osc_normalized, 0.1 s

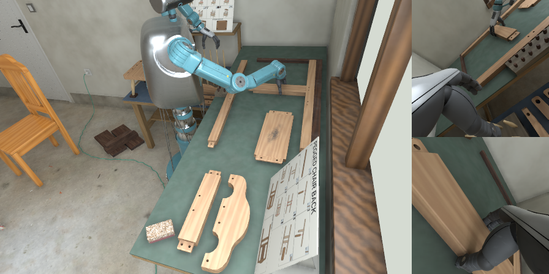R 629 -86 18, 23 -12 -97, 46 89 0, 69, tips 26 4 124, 21 89 125, 3 89 125. L 291 398 168, 0 0 -100, -91 42 0, 80, tips 15 0 124, 21 -95 125, 4 -95 125. Base. Camera 13 -1390 896, 6 76 -65, 97 -18 -13

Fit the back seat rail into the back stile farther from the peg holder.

[0.002, 0.001, 0.001, 0.000, 0.000, 0.000, -0.47, 0.000, 0.000, 0.000, -0.002, 0.006, 0.000, 0.000, 0.006, 0.001, 0.000, 0.000, 0.000, 0.000, 0.000, 0.000, -0.65, 0.000, 0.000, 0.000, 0.000, 0.000, 0.000, 0.000, 0.000, 0.000, 0.000, 0.000, 0.000]
